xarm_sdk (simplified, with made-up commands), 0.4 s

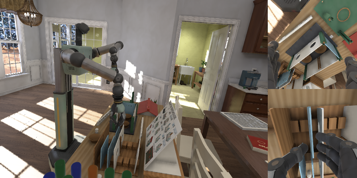R 585 -508 197, 7 -1 -100, 100 1 7, 16, tips 0 -18 145, 23 16 146, 0 16 146, -23 16 146. L 424 17 359, 10 -12 -99, 75 66 0, 126, tips 0 76 145, 23 -74 147, 0 -74 147, -23 -74 147. Base. Camera 752 -1429 709, -8 96 -27, 99 11 9
right.set_servo_cartesian([584.7, -507.9, 197.4, 176.1, 0.6, 90.6])
right.set_gripper_position(109)
right.move_thumb(0.0, -17.8, 144.6)
right.move_index(23.0, 15.8, 146.5)
right.move_middle(0.0, 16.0, 146.2)
right.move_ring(-23.0, 15.9, 146.3)
left.set_servo_cartesian([424.1, 17.3, 359.3, -179.8, 9.3, 131.3])
left.set_gripper_position(850)
left.move_thumb(0.0, 75.7, 144.9)
left.move_index(23.0, -73.7, 146.9)
left.move_middle(0.0, -74.2, 146.8)
left.move_ring(-23.0, -73.7, 147.0)
base.move(0.0, 0.0, 0.0)

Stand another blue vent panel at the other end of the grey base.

right.set_servo_cartesian([585.0, -505.0, 197.8, 176.1, 0.6, 90.6])
right.set_gripper_position(108)
right.move_thumb(0.0, -18.3, 144.7)
right.move_index(23.0, 16.7, 146.5)
right.move_middle(0.0, 15.4, 146.1)
right.move_ring(-23.0, 16.0, 146.3)
left.set_servo_cartesian([424.5, 18.7, 358.9, -179.8, 9.3, 131.3])
left.move_thumb(0.0, 75.7, 145.2)
left.move_index(23.0, -73.1, 147.0)
left.move_middle(0.0, -74.1, 146.8)
left.move_ring(-23.0, -73.2, 147.1)
